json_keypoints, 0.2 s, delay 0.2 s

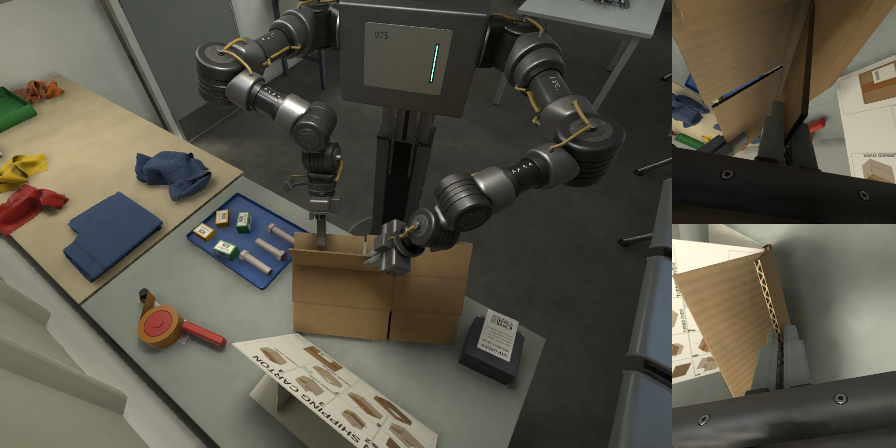R 567 -86 243, 48 11 -87, -83 -25 -50, 3. L 591 44 245, -1 -58 -81, 96 22 -17, 3. Base. Camera 1032 146 941, -58 -24 -78, -33 94 -4
{"right": {"points": [509.0, -99.0, 347.6, 576.5, -82.7, 249.1, 557.6, -88.3, 237.8]}, "left": {"points": [592.7, 114.5, 342.9, 602.1, 46.9, 243.5, 580.1, 42.0, 247.4]}, "base": [0.0, 0.0, 0.000]}

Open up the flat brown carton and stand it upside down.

{"right": {"points": [518.5, -106.3, 391.4, 569.8, -89.0, 283.9, 555.3, -100.9, 276.9]}, "left": {"points": [612.5, 120.2, 385.0, 616.3, 50.7, 286.8, 597.2, 46.4, 291.1]}}
